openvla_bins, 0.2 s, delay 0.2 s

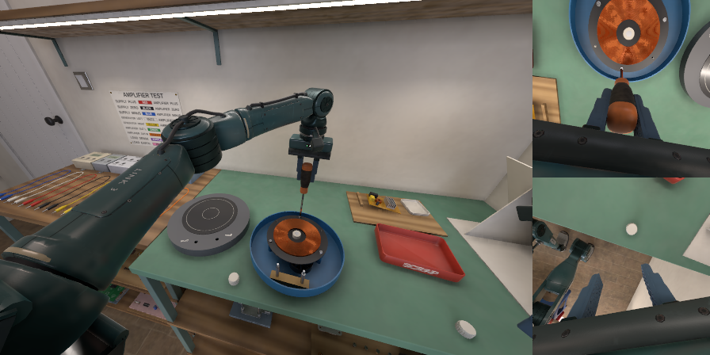R 410 209 260, 1 86 51, 95 -17 27, 56. L 120 -3 537, -1 86 51, -95 -17 26, 29. Base. Camera 487, 0 -86 -51

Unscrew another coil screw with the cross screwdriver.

128 128 128 128 128 128 130 127 128 128 129 53 83 0 128 128 128
